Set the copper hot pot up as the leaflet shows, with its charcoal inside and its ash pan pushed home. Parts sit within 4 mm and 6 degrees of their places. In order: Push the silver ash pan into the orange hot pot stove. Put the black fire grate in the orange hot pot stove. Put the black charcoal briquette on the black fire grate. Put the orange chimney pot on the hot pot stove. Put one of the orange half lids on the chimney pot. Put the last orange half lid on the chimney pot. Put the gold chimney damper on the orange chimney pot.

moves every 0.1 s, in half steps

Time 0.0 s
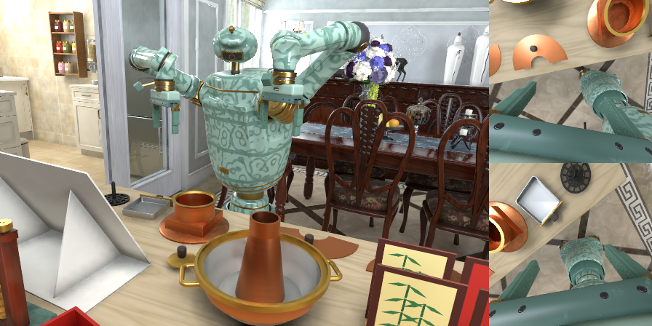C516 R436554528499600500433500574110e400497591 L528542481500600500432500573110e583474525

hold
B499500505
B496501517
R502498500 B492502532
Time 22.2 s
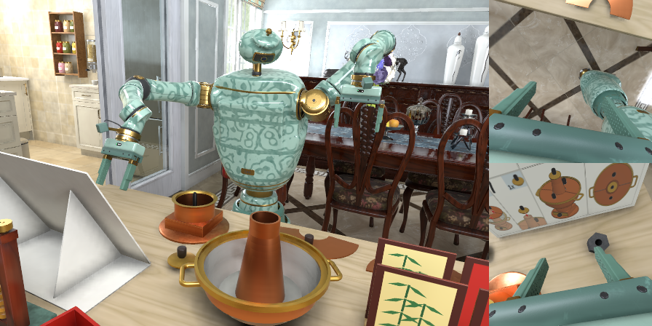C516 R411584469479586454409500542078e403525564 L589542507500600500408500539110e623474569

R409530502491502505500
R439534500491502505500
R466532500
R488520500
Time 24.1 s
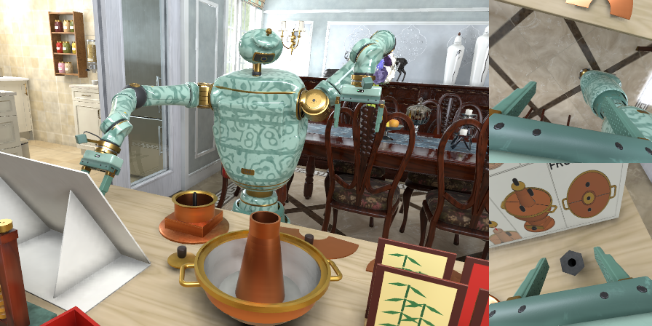C516 R394593469476582448410500543076e399532568 L589542507500600500408500539110e623474569

R502534498
R500534500500498500497
R500532500
R500528502
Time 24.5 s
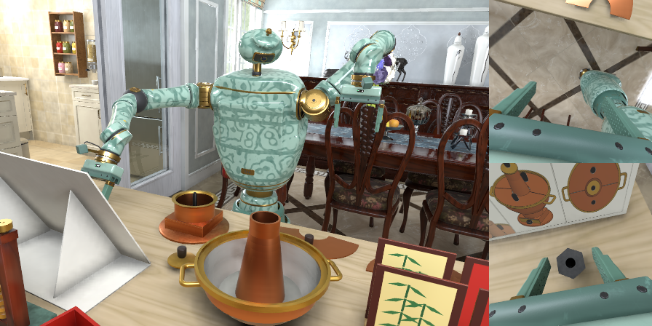C516 R394600469477582448408500540070e400536567 L589542507500600500408500539110e623474569

R500518502
hold
hold
R502498500500500500460
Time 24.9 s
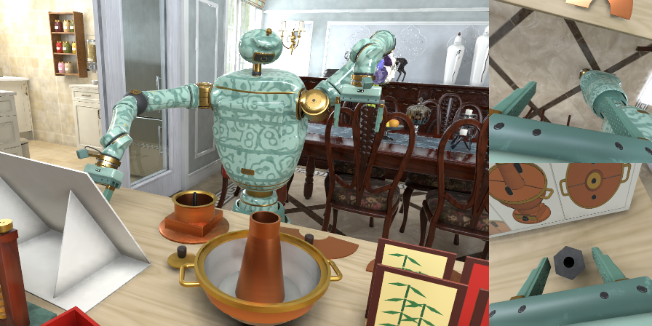C516 R394603469477582447408500540070e400537567 L589542507500600500408500539110e623474569

R500498500500500500460
R500498500500500500460
R500498502500500500490
R502498502500500500490
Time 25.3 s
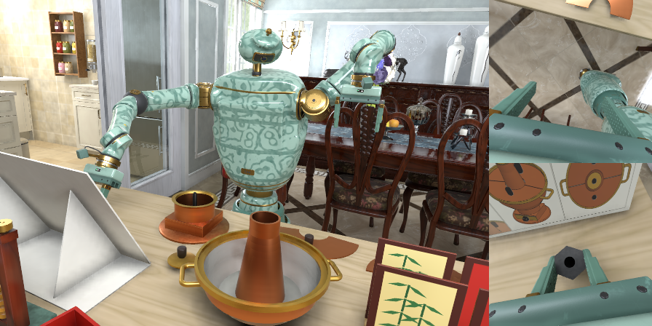C516 R394603469477582448408500540041e400537567 L589542507500600500408500539110e623474569

R500498502500500500490
R500498500
hold
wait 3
R502478502
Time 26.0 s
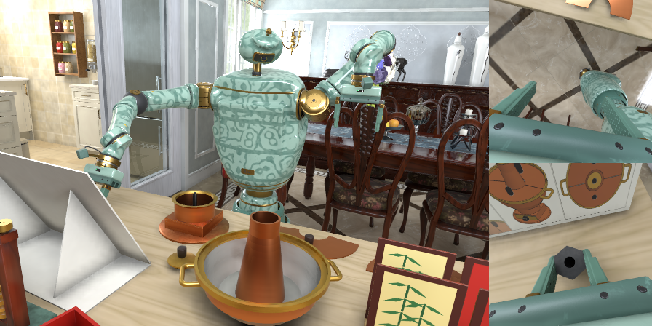C516 R394603469477582448408500540041e400537567 L589542507500600500408500539110e623474569

R506454501
R522432501
R544424502
R570424501
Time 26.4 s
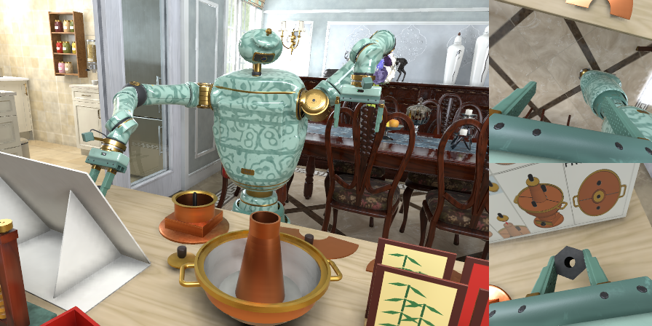C516 R400589469477582447408500540041e399530568 L589542507500600500408500539110e623474569

R593436500
R607448500500498500500
R611458500
R613464501
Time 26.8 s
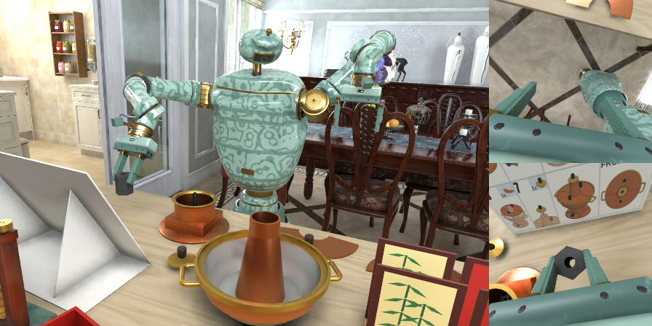C516 R422578469477582447408500539041e404521564 L589542507500600500408500539110e623474569

R613464501
R613462501e547478468
R613462501
R613464501
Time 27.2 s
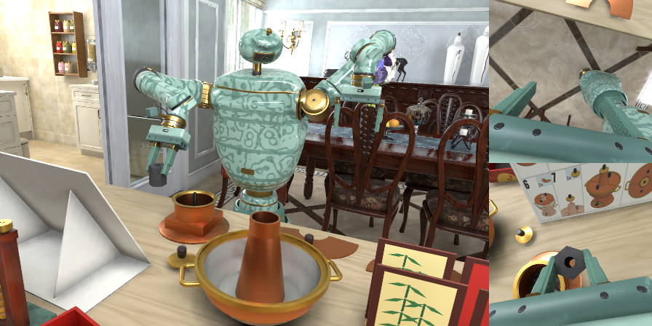C516 R443572469477582447408500539041e414516556 L589542507500600500408500539110e623474569

R611468500
R605478502
R591490502
R562510502
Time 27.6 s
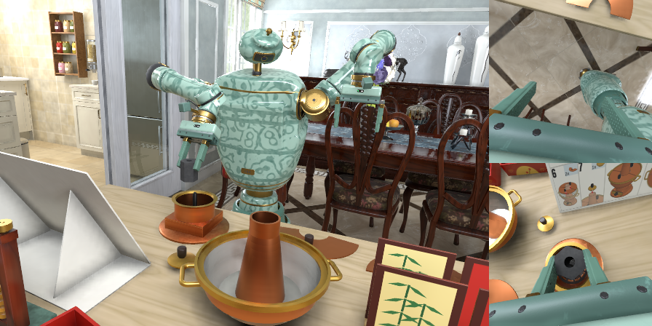C516 R464568469477582447408500539041e428512550 L589542507500600500408500539110e623474569

R532524500
R512520502500498498500
hold
hold
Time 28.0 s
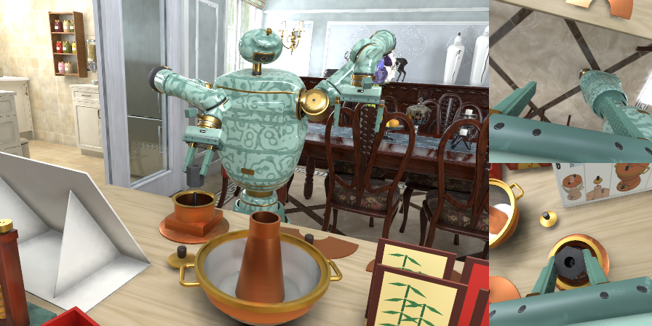C516 R469571469478582447408500538041e430514548 L589542507500600500408500539110e623474569

R500498500
R500502500
R500512498
R498524498498500502500
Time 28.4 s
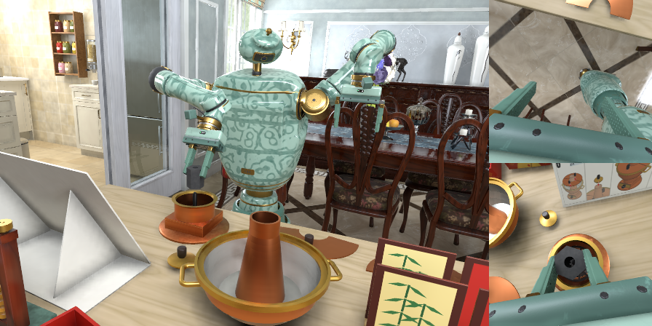C516 R469573468478582447408500538041e430514548 L589542507500600500408500539110e623474569

R498530498
R500532500
R500536500
R500544502
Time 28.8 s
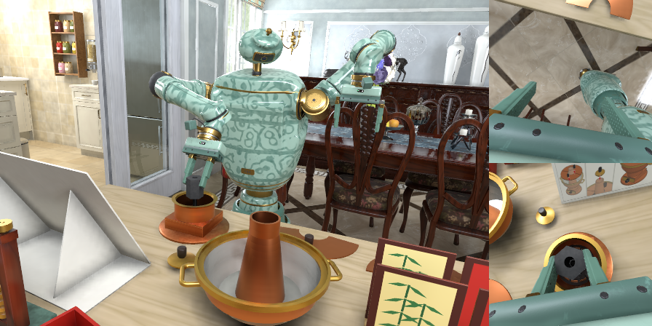C516 R468579468478581446408500538041e431518547 L589542507500600500408500539110e623474569

R500548502
R500548502
R500538500
R500528502
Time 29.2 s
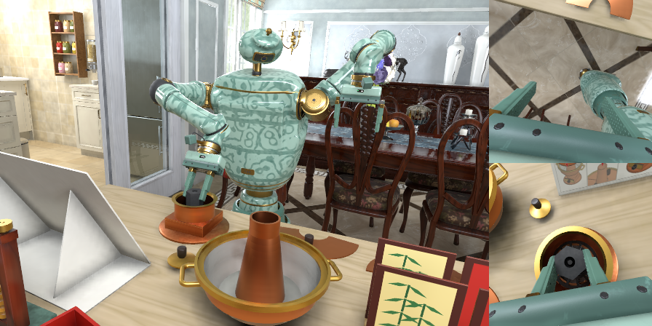C516 R468590468478581447408500538041e431524546 L589542507500600500408500539110e623474569

R500514502
hold
hold
R502498500500502500514
hold
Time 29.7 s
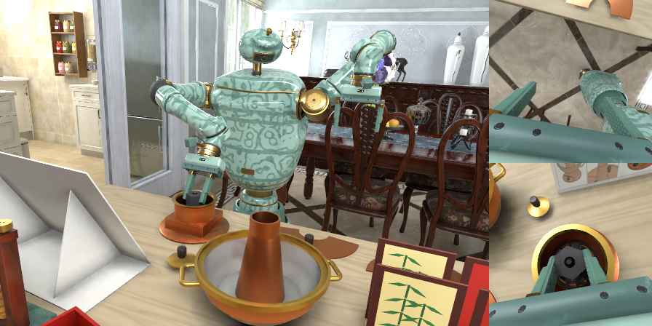C516 R468591468477581447408500539046e432525546 L589542507500600500408500539110e623474569

hold
R500500502
hold
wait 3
L505498495498500502500
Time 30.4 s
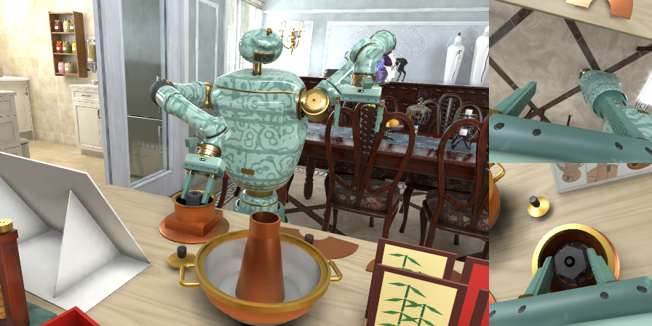C516 R468591468477581447408500539055e432525546 L589542507500600500408500539110e623474569

L512496485495498505500e518518498
L520496474493496509500e533534496
L527496461488494513500e543548492
L535498452486492514500e550560486
